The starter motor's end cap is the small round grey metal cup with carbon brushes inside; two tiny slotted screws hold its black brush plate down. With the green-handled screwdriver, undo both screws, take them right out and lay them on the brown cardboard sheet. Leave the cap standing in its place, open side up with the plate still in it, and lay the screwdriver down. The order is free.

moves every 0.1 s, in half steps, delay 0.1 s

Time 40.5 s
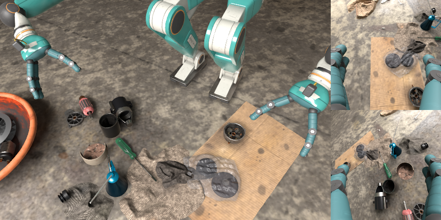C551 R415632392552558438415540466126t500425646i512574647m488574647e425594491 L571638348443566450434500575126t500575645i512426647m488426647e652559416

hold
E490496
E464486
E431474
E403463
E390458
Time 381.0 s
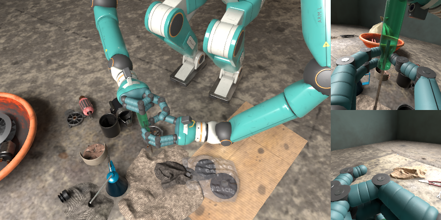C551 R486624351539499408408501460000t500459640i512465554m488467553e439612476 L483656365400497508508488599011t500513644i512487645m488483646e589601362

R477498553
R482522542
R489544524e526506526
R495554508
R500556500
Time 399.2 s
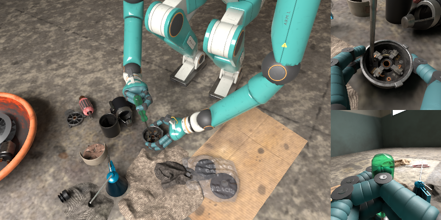C551 R476658384521484403403504478000t500500631i512467555m488468554e466615495 L482706390414551506507501600072t500546645i512458647m488458646e573614383

R525504480514502515500
R525508480516510514500
R527510478517506515500
R526512481514496515500
R517512489508480509500
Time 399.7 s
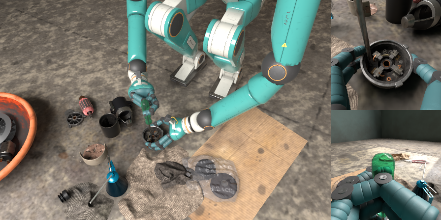C551 R483658378521500402402494479000t500501631i512467555m488468554e468615496 L482706390414551506507501600072t500546645i512458647m488458646e573614383

R507510500503472505500
R500510504501480502500
hold
hold
R500512504501486502500e475500487
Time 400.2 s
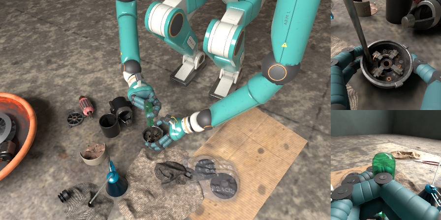C551 R485658377534502406406492466000t500502631i512467555m488468554e459615493 L482706390414551505506501600072t500546645i512458647m488458646e573614383

R502514503501476502500
R499514503503482501500
hold
hold
hold
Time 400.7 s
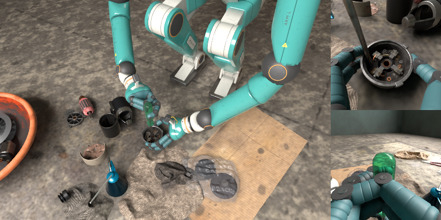C551 R486658377544503410410493456000t500502632i512467555m488468554e452614491 L482706390414551505506500600072t500547645i512458647m488458646e573614383

R500512507498486501500
R501512509498476501500
R500514507501480502500
R499514506
hold
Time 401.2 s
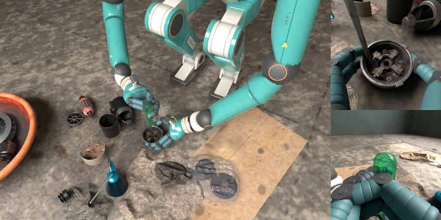C551 R487658378553504415415492447000t500503632i512467555m488468554e446613488 L482706390414551504505501600072t500547645i512459647m488458646e573614384

hold
R499512506500486500500
R502512506500476500500
R500512504500480500500
hold
